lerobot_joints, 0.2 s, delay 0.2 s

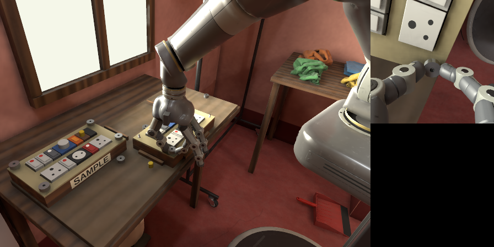R joints -86 52 -60 117 45 60 120, 437 290 87, 0 -1 -100, -84 -55 1, 17, tips 0 -21 175, 30 95 176, 0 19 178, -30 94 176. Torso joints 768. Camera 4 662 566, 59 -57 -57, -66 -75 7
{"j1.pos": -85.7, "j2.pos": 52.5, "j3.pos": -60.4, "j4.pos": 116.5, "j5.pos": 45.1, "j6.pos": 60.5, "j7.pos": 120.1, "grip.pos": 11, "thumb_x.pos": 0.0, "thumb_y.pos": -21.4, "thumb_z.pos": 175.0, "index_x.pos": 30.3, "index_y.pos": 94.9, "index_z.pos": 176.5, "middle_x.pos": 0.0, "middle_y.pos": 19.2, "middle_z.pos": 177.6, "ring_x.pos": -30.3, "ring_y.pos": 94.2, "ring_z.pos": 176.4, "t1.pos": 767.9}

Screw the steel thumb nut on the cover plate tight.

{"j1.pos": -86.3, "j2.pos": 53.2, "j3.pos": -61.5, "j4.pos": 116.8, "j5.pos": 46.0, "j6.pos": 61.3, "j7.pos": 124.2, "grip.pos": 1, "thumb_x.pos": 0.0, "thumb_y.pos": 8.5, "thumb_z.pos": 159.9, "index_x.pos": 30.3, "index_y.pos": 94.7, "index_z.pos": 176.6, "middle_x.pos": 0.0, "middle_y.pos": -27.7, "middle_z.pos": 148.6, "ring_x.pos": -30.3, "ring_y.pos": 94.1, "ring_z.pos": 176.4, "t1.pos": 768.1}
